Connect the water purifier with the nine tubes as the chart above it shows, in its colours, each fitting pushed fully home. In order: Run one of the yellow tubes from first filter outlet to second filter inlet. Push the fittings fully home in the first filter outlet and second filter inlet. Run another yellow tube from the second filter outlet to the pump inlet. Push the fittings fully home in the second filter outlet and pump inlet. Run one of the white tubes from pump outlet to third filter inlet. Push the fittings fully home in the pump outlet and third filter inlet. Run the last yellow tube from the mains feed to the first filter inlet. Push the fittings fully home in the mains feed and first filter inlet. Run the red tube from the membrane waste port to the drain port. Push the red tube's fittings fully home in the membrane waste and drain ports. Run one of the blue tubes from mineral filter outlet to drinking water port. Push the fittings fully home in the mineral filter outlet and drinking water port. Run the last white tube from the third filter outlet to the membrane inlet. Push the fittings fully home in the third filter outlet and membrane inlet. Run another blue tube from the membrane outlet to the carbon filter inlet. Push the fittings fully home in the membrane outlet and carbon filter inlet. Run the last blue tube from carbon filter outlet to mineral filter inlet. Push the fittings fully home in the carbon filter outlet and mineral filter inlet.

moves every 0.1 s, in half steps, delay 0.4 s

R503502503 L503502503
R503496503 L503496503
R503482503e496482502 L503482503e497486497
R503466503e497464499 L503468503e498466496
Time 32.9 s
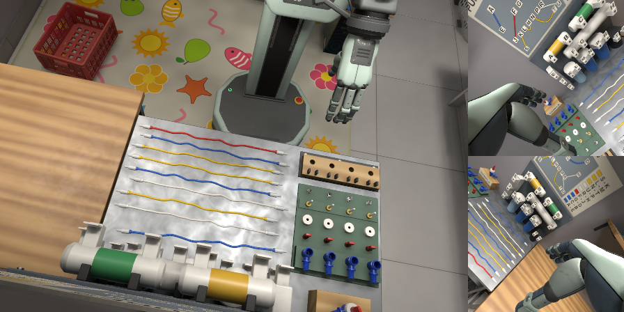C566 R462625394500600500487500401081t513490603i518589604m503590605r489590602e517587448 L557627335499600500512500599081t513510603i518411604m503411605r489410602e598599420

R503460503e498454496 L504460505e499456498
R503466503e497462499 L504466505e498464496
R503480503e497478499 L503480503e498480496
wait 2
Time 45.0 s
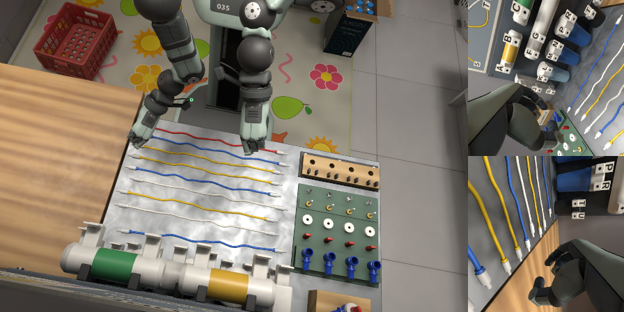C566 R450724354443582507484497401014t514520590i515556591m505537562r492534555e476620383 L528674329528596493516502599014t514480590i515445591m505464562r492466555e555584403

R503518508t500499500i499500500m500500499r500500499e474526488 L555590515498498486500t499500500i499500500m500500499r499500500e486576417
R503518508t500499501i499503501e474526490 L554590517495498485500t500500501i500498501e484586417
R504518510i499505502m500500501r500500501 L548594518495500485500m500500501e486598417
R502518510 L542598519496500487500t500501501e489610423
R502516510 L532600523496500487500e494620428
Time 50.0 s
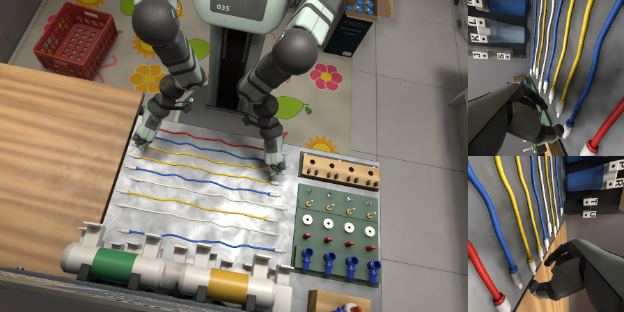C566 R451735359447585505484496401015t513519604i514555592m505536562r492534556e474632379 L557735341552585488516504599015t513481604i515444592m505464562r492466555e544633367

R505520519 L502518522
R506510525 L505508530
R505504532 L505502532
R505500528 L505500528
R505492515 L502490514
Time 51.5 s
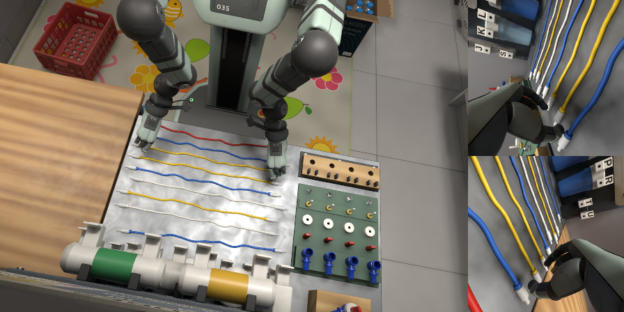C566 R454737355462592498483491402015t513519604i514555592m505536562r492534556e467630379 L556737337537592486516508598015t513481604i515444592m505464562r492466555e553630364

R505498519 L502498522
R504490510 L500488512
R502482502e472480505 L500480502
R502486502 L500486502
R501494504 L499496504
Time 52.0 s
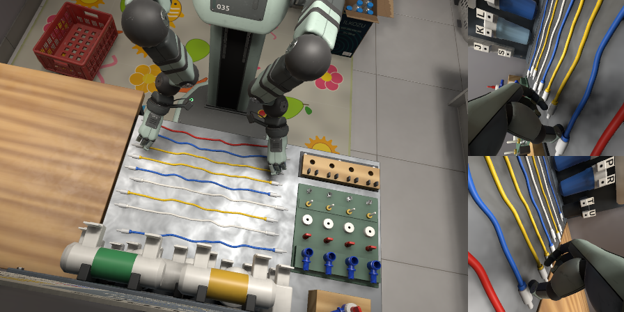C566 R455739359462592498484491402015t513519604i514555592m505536562r492534556e469633378 L557739342536592486516508598015t513481604i515444592m505464562r492466555e551634364

hold
hold
hold
hold
R501504504501502504500t500484498 L501504506499500496500t500516497
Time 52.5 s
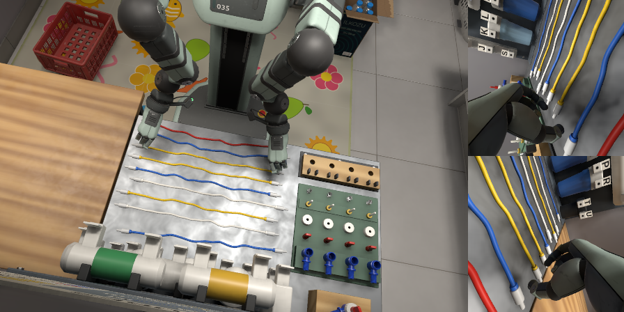C566 R455736358462592498484491402015t513519604i514555592m505536562r492534556e468630379 L557735341537592486516508598015t513481604i515444592m505464562r492466555e551631365

R496506503503502508500t500485492 L500504502501500492500t500514492e511510494
R492506501506502511500t500492488 L498506498500498488500t500508488
R490506500507500515500t500503489 L497506496501498484500t500497489
R489508498507500519500t500508493 L498508498501498480500t501492493
R488508498507502519500t501510497 L498508498501498482500t501491497
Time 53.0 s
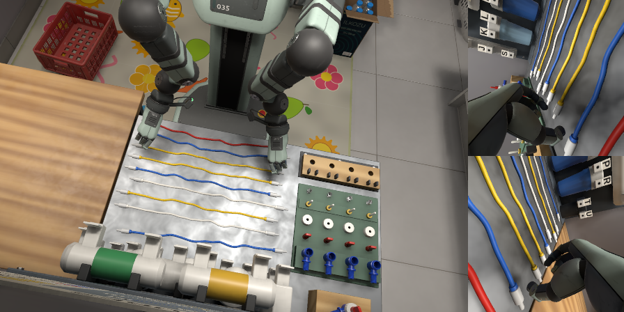C566 R455736358461592499483491402017t513516604i514555592m505536562r492534556e468630379 L557736341537592486516508598018t513484604i515444592m505464562r492466555e551631365

R490510500507502517500t501509499 L498510498501500484500t501491499
R492512499506502513500t500505500 L498512498502500486500t500495500
R496518501503500508500t500504500 L498518500500500490500t500496500
R499524504501500504500t500503500 L500524502t500496500
R501522506t500500499i500499499 L501522506500500498500t500500499i500501499
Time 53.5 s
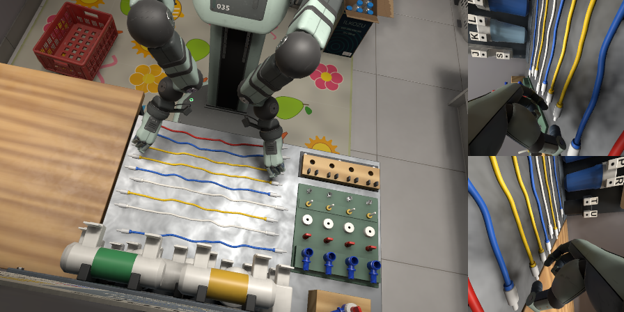C566 R451737357448585505483496402017t514516591i514555592m505536562r492534556e472633378 L556737339552585488516505599018t514484591i515444592m505464562r492466555e546634366

R501518506t501503498i501495498m500500499r500500499 L501516506t500496498i500505498m500500499r500500499
Rt501502500i500501500m500501500r500500499 L499510506t501498500i499500500m500499500r499500500
Rt500503499i500498499m500500499 Lt500497499i500502499
Rt500500501i499502501m500500501r500500501 Lt500500501i499498501m500500501r500500501
Rr500500501
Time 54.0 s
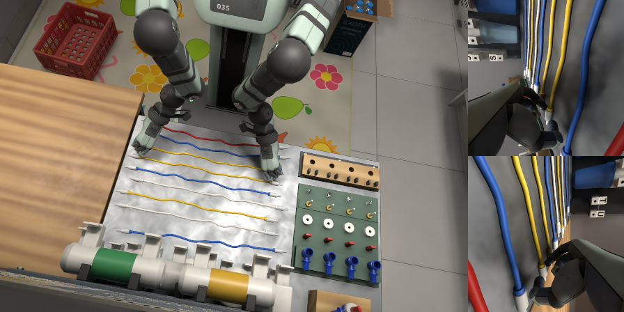C566 R450742356443582507483497401012t514521590i515555591m505536562r492534556e474638377 L556742338557581488516503599012t514479590i515445591m505464562r492466555e543640366

Rt500500501i500500501 Lt500500501i500501501
R501504504t500504500i500495500 L503504504t500496500i500505500
R501506504t500505500 L505506503t501495500i501505500
Ri500495500 Lt501496500i501505500
Ri501495500 Li501505500
Rt501500499i501498499 Lt500500499i500503499r500500499
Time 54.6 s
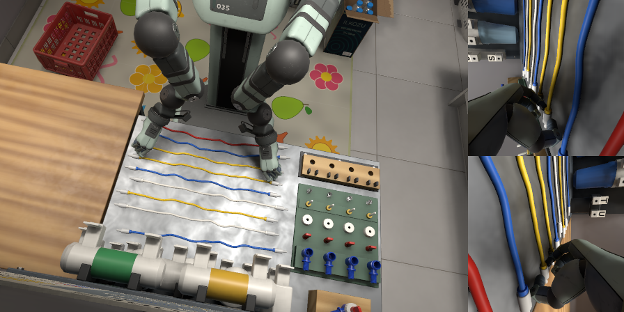C566 R449743356443582507483497401010t514523591i515555592m505536562r492534556e474640377 L556742338557581488516503599009t514476591i514445592m505463563r492466556e542641366

Rt501506496i501493495m500500498r500500498 Lt501494496i501508495m500500498r500500498
Rt502512493i502488492m500500497 Lt502488493i503512492m500500497r500500497
R503504506t502513493i503487493r500500497 Lt502486493i503512492
Rt502514493i502486493m500500497 Lt502485492i503514492m500500497r500500498
R503502506t502514493r500500498 L501502506r500500498
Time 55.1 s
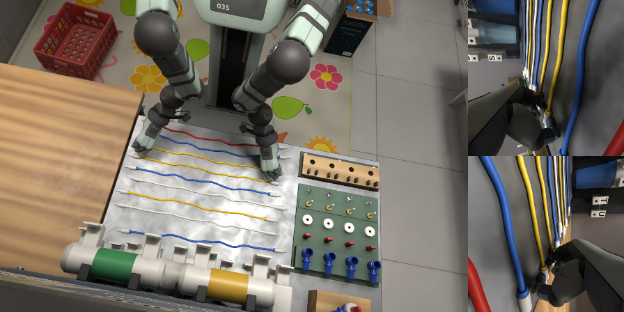C566 R449743356443582507483497401004t514527591i515550592m505536563r492534556e474640377 L556742338557581488516503599003t514473591i515451592m505464563r492466556e543641366

R501490506m500500497r500500498 L501490506m500500497r500500498
R501476506t502513493i502488493r500500498 L503476506r500500498
R501466506t502509496i502492496m500500497r500500498 L503466506t502486493i502512493m500500497r500500498
R501466506t501506498i500494497r500500498 L501468506t502491496i502508496r500500498
R501474506m500500498r500500498 L501474506t501493497i500506497m500500498r500500498
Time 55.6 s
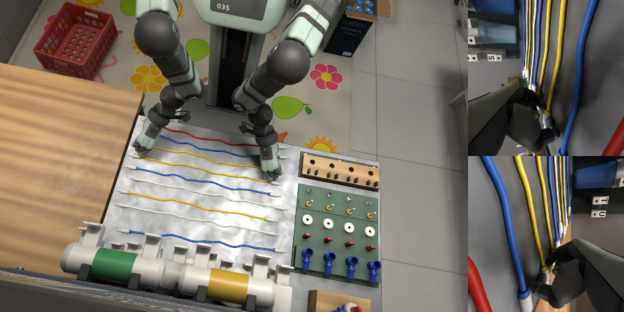C566 R449743356443582507483497401002t514528590i515548591m505537558r492534552e474640377 L556743338557582488516503599003t514472590i515451591m505463558r492466552e543641366

R501482506m500501498r500501498 L503482506m500500498r500499498
R501492506 L503492506t501494497m500499498
hold
hold
Rm500500499r500501499 Lr500499499
